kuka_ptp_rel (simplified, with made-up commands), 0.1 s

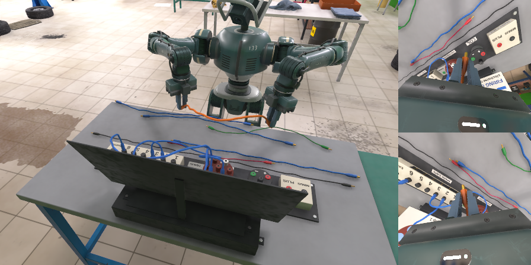R joints 110 27 -97 70 106 -101 -2, 539 -168 253, -3 -4 -100, -72 69 0, 14. L joints 118 32 -110 74 115 -85 -9, 560 185 258, 10 -10 -99, 73 68 0, 14. Torso joints 435. Base. Camera 1279 110 779, -73 -20 -65, -27 96 1

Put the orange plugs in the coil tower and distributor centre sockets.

R: PTP_REL {A1 0.11, A2 -1.65, A3 0.47, A4 -0.92, A5 -0.19, A6 2.95, A7 2.92}
R: GRIP(0.1)
L: PTP_REL {A1 -0.02, A2 0.79, A3 0.40, A4 -0.86, A5 -0.30, A6 1.24, A7 0.62}
L: GRIP(0.0)
